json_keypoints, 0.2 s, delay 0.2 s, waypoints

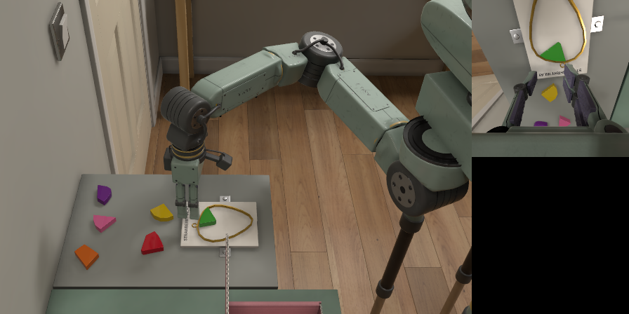R 644 -173 56, 0 0 -100, 36 93 0, 48. Base. Camera 763 620 942, -19 -70 -69, -97 24 2
{"arm": {"points": [644.6, -172.4, 176.3, 632.0, -204.4, 56.3, 656.5, -140.7, 56.2]}, "base": [0.0, 0.0, 0.000]}

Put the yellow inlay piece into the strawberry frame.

{"arm": {"points": [700.9, -197.1, 172.3, 670.7, -212.8, 52.2, 731.2, -181.2, 52.3]}, "base": [-0.6, 0.0, 0.000]}
